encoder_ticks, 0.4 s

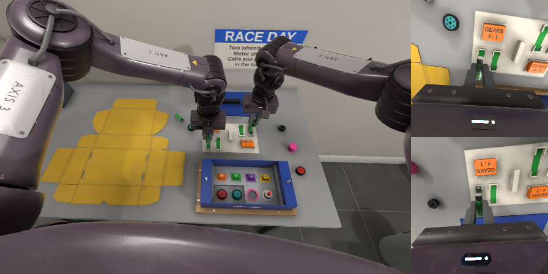R joints 90 16 -110 63 -72 9 132, 585 -121 66, 0 0 -100, -10 100 0, 13. L joints 99 11 -123 84 -60 12 -9, 502 45 60, 0 0 -100, 12 -99 0, 13. Torso joints 722. Base. Head 7 57. Camera 127 7 639, 54 7 -84, 12 -99 0
3073,2233,795,2760,1232,2150,3552,13,3178,2172,652,3007,1367,2181,1944,13,722,0,0,2048,2127,2696

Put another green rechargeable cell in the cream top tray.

3071,2236,796,2762,1233,2149,3556,0,3176,2160,651,2996,1369,2187,1926,0,722,0,0,2048,2126,2696
